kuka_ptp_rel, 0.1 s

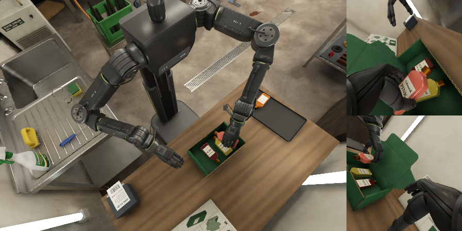R joints -29 57 9 131 38 -37 18, 424 -292 172, 32 10 -94, 89 29 34, 81, tips 13 -11 103, 18 89 104, 4 90 105, -11 90 102, -24 88 86. L joints 89 19 -121 86 88 -21 -9, 529 -23 117, 13 4 -99, -24 97 1, 47, tips 13 -10 104, 17 -69 105, 3 -69 105, -11 -69 102, -23 -65 92. Torso joints 859. Base. Camera 584 -332 945, -38 21 -90, 65 75 -10

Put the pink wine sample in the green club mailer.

L: PTP_REL {A1 -2.42, A2 -3.15, A3 3.37, A4 -4.62, A5 3.21, A6 -3.09, A7 -7.90}
L: GRIP(31.8)
